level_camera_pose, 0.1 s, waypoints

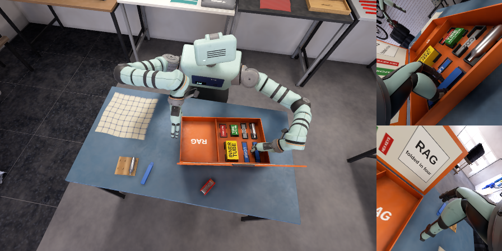R -35 689 383, 0 100 0, -16 0 -99, 81, tips 13 -10 103, 18 89 104, 3 90 105. L 370 860 333, 0 100 1, 100 0 -6, 15, tips 13 -25 104, 19 -52 105, 3 -52 105. Base. Camera 879, 2 87 49, 100 -2 0
R491672346500600500484500401081t500500500i500500500m500500500 L593715333500600501600500494015t500500500i500500500m500500500 B500500500

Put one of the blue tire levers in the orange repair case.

L593715333502600501600499494000t501486496i499507498m500504499 B500501500
